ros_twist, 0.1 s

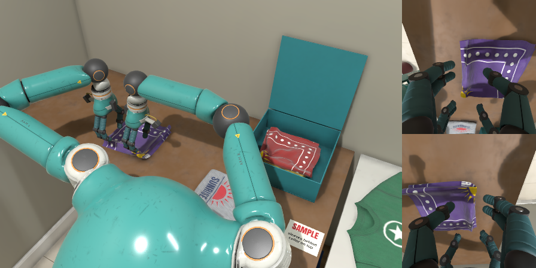R 356 283 75, -1 10 -100, -100 0 1, 52, tips 0 -35 145, 12 34 147, -12 34 147. L 358 392 71, 0 -7 -100, 100 0 0, 51, tips 0 35 146, 12 -33 146, -12 -34 146. Base. Camera -302 -306 897, 65 35 -68, 48 -88 0

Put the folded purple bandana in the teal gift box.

right_twist: {linear: {x: -0.006, y: 0.008, z: -0.012}, angular: {x: 0.00, y: 0.00, z: 0.00}}
right_gripper: {position: 0.052}
right_thumb: {thumb_x: 0.000, thumb_y: 0.000, thumb_z: 0.000}
right_index: {index_x: 0.000, index_y: 0.000, index_z: 0.000}
right_middle: {middle_x: 0.000, middle_y: 0.000, middle_z: 0.000}
left_twist: {linear: {x: 0.001, y: 0.007, z: -0.002}, angular: {x: 0.00, y: 0.00, z: 0.00}}
left_gripper: {position: 0.052}
left_thumb: {thumb_x: 0.000, thumb_y: 0.000, thumb_z: 0.000}
left_index: {index_x: 0.000, index_y: 0.000, index_z: 0.000}
left_middle: {middle_x: 0.000, middle_y: 0.000, middle_z: 0.000}
cmd_vel: {linear: {x: 0.000, y: 0.000}, angular: {z: 0.00}}
